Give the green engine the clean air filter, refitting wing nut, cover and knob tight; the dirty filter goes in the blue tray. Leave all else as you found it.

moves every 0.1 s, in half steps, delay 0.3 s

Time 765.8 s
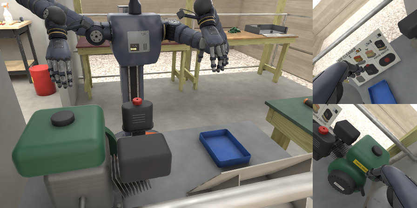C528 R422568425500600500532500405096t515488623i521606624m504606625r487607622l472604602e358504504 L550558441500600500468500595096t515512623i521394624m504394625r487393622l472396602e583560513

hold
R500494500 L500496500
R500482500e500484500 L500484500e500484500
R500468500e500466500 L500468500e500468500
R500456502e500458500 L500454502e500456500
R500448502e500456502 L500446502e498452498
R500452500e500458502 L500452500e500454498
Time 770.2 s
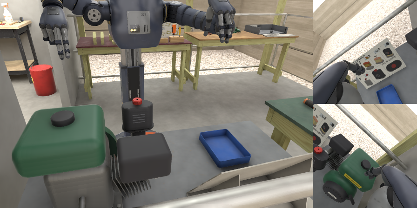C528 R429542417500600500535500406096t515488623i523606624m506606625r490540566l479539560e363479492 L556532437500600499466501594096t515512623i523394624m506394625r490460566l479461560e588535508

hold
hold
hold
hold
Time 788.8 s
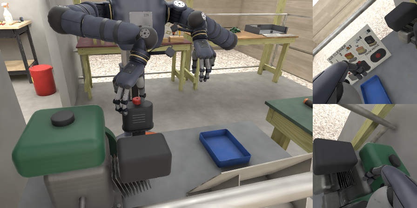C528 R483579397500600499445500416080t520495624i523589626m507589625r490540566l479539559e420521443 L545571449500600500476500597074t515497625i524409626m506409625r490460566l479461560e595552524

R501500510t494507500
R497500510t496508500e496494500
R495500511t497508500e496490500
R493498509t497508500e492496501
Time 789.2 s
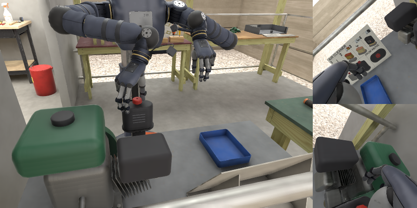C528 R484579399500600499445500416079t513495623i523589626m507589625r490540566l479539559e420521443 L545571449500600500476500597074t515497625i524409626m506409625r490460566l479461560e595552523

R489498507t497507500
R486500505t497507500
R486500501t497507500
R484500499t497507500
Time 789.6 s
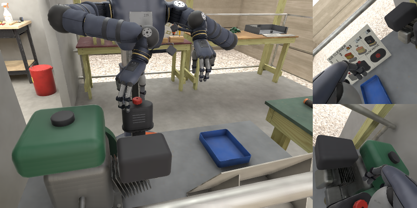C528 R483579401500600500445500416073t515501623i523589626m507589625r490540566l479539559e419520443 L545571449500600500476500597074t515497625i524409626m506409625r490460566l479461560e595552523

R484500498t497508500
R483500494
R483500492t498509500
R485500489t500510500
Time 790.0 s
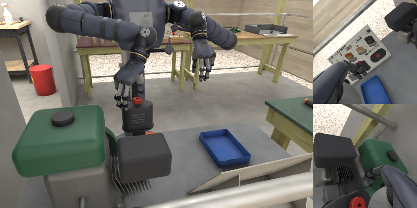C528 R481579403500600500446500416072t513502624i523589626m507589625r490540566l479539559e417520443 L545571449500600500476500597074t515497625i524409626m506409625r490460566l479461560e595552523

R487500487t502510501
R491500485t505509501
R495498484t507509501
R497498484t509508501
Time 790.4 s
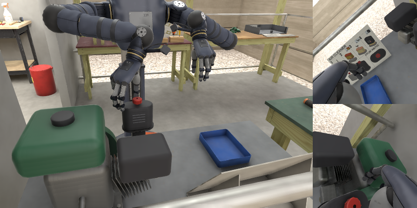C528 R478579402500600500446500416071t508504623i523589626m507589625r490540566l479539559e414520443 L544571449500600500476500597074t515497625i524409626m506409625r490460566l479461560e595552523

R499498484t510508501
R502500484t512507501
R508500483t513505501
R511500487t513501501
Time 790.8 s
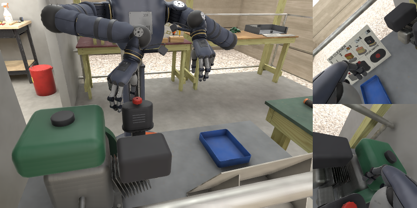C528 R477579400500600500446500416067t508507624i523589626m507589625r490540566l479539559e413520443 L544571449500600500476500597074t515497625i524409626m506409625r490460566l479461560e595552523

R513500489t513497501 L504502500
R517500490t512494501
R518500494t510490500
R516502499t507487500 L502500500
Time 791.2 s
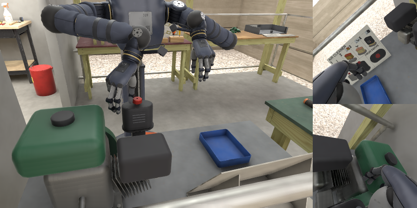C528 R477579397500600500446500416058t515516624i523589626m507589625r490540566l479539559e414520443 L544571449500600500476500597074t515497625i524409626m506409625r490460566l479461560e595552523

R514502501t503486499
R514500503t499485499
R514500505t497485499
R513500509t495486499
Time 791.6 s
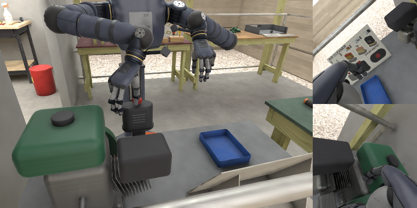C528 R479579396500600500445500416061t524513625i523589626m507589625r490540566l479539559e416520443 L545571449500600500476500597074t515497625i524409626m506409625r490460566l479461560e595552523

R511500511t493489499
R509500511t492492499 L498498502
R507500509t490495499
R505500510t490498499
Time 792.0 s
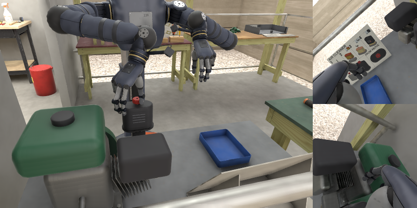C528 R482579396500600499445500416073t524501624i523589626m507589625r490540566l479539559e419521443 L545571449500600500476500597074t515497625i524409626m506409625r490460566l479461560e595552523

R503500512t489501499
R501498512t490503500
R497498512t491505500e498490500
R503500514t492506500
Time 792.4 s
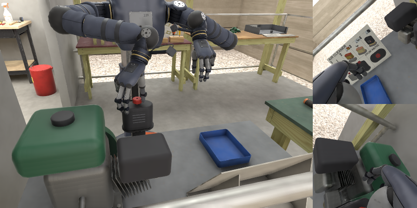C528 R483579398500600499445500416076t519498623i523589626m507589625r490540566l479539559e420521443 L545571449500600500476500597074t515497625i524409626m506409625r490460566l479461560e595552523

R519500514t493507499
R524500516t495507499
R512500521t501503501
R499500528t505500501
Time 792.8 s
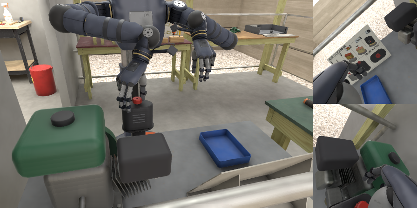C528 R485579401500600499445500416071t510503623i523589626m507589625r490540566l479539559e422520443 L544571449500600500476500597074t515497625i524409626m506409625r490460566l479461560e595552523

R493500529t505498501
R492500523
Rt502499500
hold
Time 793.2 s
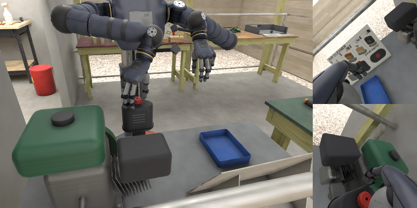C528 R486579406500600499445500416069t513505624i523589626m507589625r490540566l479539559e421520443 L544571449500600500476500597074t515497625i524409626m506409625r490460566l479461560e595552523

R502500500
hold
hold
Rt500505500i500499499m500497500
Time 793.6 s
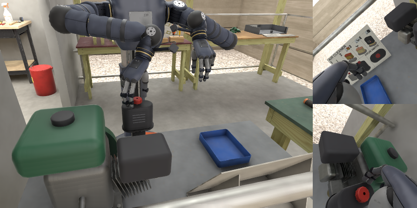C528 R486579408500600499446500416070t515504624i523589626m507589625r490540566l479539559e420520443 L545571449500600500476500597074t515497625i524409626m506409625r490460566l479461560e595552523

Rt500513500i500490499m500488500
Rt500513500i500489500m500488500
Rt500512500i500487500m500488500
Rt500510500i500488500m500488500
Rt500509500i500488500m500488500
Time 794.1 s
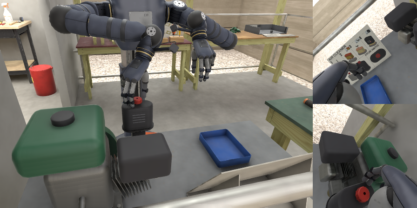C528 R486579408500600499446500416051t515514624i523581625m506579625r490540566l479539559e421520443 L545571449500600500476500597074t515497625i524409626m506409625r490460566l479461560e595552523

Rt500509500i500488500m500488500
Rt500509500i500490500m500500499
Rt500500499i500499500m500497499
Rt501508497i499497498m499494497r500500498l500500499
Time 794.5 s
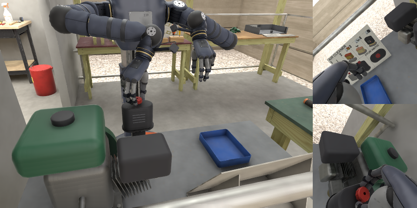C528 R486579408500600499445500416027t515525624i524567626m507568626r490540566l479539559e421520443 L544571449500600500476500597074t515497625i524409626m506409625r490460566l479461560e595552523

Rt501512496i499494497m499491497r500500497l500500497
Rt501513497l501500497
Rt501511497r500500497
R500496502r500500497l501501498
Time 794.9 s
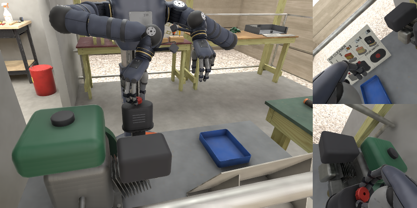C528 R486579408500600499446500416025t515527623i524566625m506567625r490540564l479539557e421520443 L544571449500600500476500597074t515497625i524409626m506409625r490460566l479461560e595552523

R500494502500496500500l500500498
R500494502500466500500t501512497i499493498m500491497r500500497l500500498
R500494502500428500500t501515496i498492498m500490497l500500498e436486506
R500494502500410498500t501517495i498491497m500489496r500501497l500501498
R500496502500408498500l500501498
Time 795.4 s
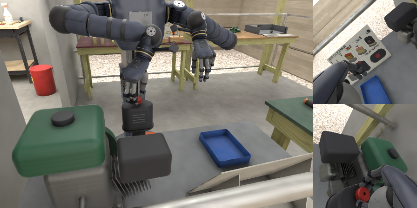C528 R486579408500600500447500415024t515527623i524566625m506567625r490540561l479540555e420520443 L544571449500600500476500597074t515497625i524409626m506409625r490460566l479461560e595552523

R500496502500408500500t501519495i499489498m500488496r500501498
R500500500500408500500i499490498r500501499l500501499e432498522
R500500500500410498500
R500498502502412498500e459496516
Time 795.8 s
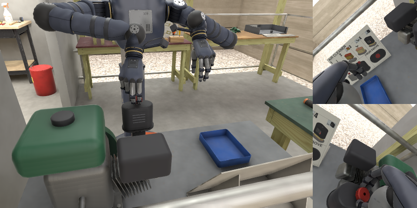C528 R486578408500600500514500401024t515527624i523566625m506566625r490541558l478541552e401519446 L544571449500600500476500597074t515497625i524409626m506409625r490460566l479461560e595551524

R500498500500418498500r499501499
R500500500500424498500
R500500500500428500500
R502500500500428500500
